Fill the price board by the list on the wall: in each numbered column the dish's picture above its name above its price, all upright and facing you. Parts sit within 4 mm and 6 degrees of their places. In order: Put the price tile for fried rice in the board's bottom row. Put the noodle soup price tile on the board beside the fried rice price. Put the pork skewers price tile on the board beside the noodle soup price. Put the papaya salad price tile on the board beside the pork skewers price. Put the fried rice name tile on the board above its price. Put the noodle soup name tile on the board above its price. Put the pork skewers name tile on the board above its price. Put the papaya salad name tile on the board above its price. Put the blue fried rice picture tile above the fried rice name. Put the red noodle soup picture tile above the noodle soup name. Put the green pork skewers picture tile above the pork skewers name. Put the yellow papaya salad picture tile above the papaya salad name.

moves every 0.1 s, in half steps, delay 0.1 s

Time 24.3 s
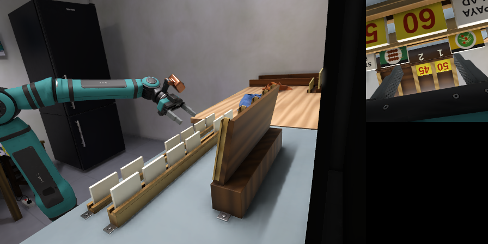C517 R499563465567556451558500581095

hold
hold
hold
R500514500
R500532500
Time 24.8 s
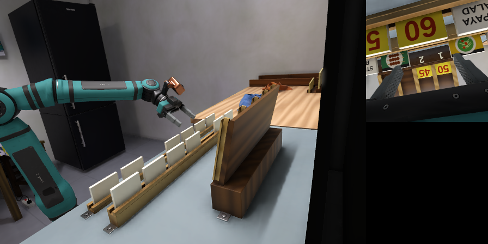C517 R498564466567556452558500581095

R500546500
R498546500
R496540499
R496530501
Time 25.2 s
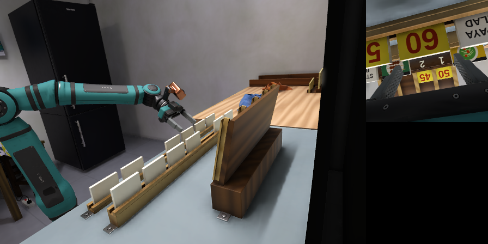C517 R498571466567556452558500581095

R498518500
R498506500
hold
hold
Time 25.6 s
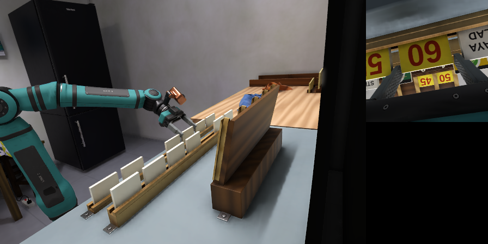C517 R498576466567556452558500581095

R498498500500500500481
R498498500
hold
hold
